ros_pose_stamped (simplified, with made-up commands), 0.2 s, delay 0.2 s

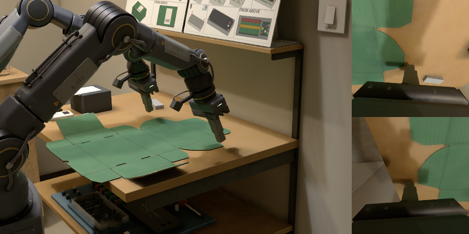R 665 -184 821, 31 -14 -94, 5 99 -14, 0. L 666 189 820, 31 14 -94, -4 99 14, 0. Base. Camera -160 -1176 1287, 54 79 -30, 82 -57 -3
right_pose: {position: {x: 0.6647, y: -0.1838, z: 0.8207}, orientation: {x: 0.014, y: 0.985, z: -0.071, w: 0.156}}
right_gripper: {position: 0.0000}
left_pose: {position: {x: 0.6658, y: 0.1885, z: 0.8205}, orientation: {x: -0.008, y: 0.985, z: 0.071, w: 0.157}}
left_gripper: {position: 0.0000}
base: {forward: 0.0000, left: 0.0000, turn_left: 0.000}

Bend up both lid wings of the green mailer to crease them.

right_pose: {position: {x: 0.6655, y: -0.1823, z: 0.8101}, orientation: {x: 0.011, y: 0.985, z: -0.070, w: 0.156}}
right_gripper: {position: 0.0001}
left_pose: {position: {x: 0.6650, y: 0.1887, z: 0.8104}, orientation: {x: -0.010, y: 0.985, z: 0.072, w: 0.156}}
left_gripper: {position: 0.0004}
base: {forward: 0.0001, left: 0.0000, turn_left: 0.000}
